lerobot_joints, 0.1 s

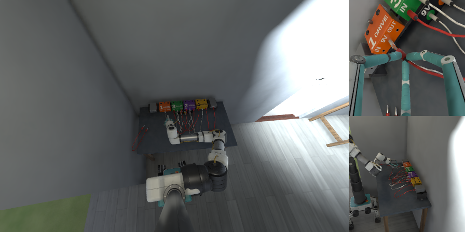R joints 45 34 -91 115 -5 -79 -93, 581 -30 127, 76 5 -65, -65 -8 -76, 9, tips 0 -18 200, 8 0 197, -6 0 196. Torso joints 482. Base. Camera 40 -17 1188, 47 -7 -88, -15 -99 0
{"j1.pos": 45.4, "j2.pos": 33.8, "j3.pos": -91.2, "j4.pos": 114.9, "j5.pos": -5.0, "j6.pos": -78.7, "j7.pos": -92.7, "grip.pos": 5, "thumb_x.pos": 0.0, "thumb_y.pos": -18.1, "thumb_z.pos": 199.8, "index_x.pos": 8.4, "index_y.pos": 0.4, "index_z.pos": 196.8, "middle_x.pos": -6.2, "middle_y.pos": 0.4, "middle_z.pos": 196.1, "t1.pos": 481.8, "forward.pos": 0.0, "left.pos": 0.0, "turn_left.pos": 0.0}

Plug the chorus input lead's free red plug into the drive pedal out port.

{"j1.pos": 42.4, "j2.pos": 29.6, "j3.pos": -90.4, "j4.pos": 106.4, "j5.pos": -12.2, "j6.pos": -80.7, "j7.pos": -84.7, "grip.pos": 6, "thumb_x.pos": 0.0, "thumb_y.pos": -17.7, "thumb_z.pos": 199.7, "index_x.pos": -7.9, "index_y.pos": -0.4, "index_z.pos": 190.9, "middle_x.pos": 9.3, "middle_y.pos": -1.5, "middle_z.pos": 190.2, "t1.pos": 481.8, "forward.pos": 0.1, "left.pos": -0.1, "turn_left.pos": 0.0}
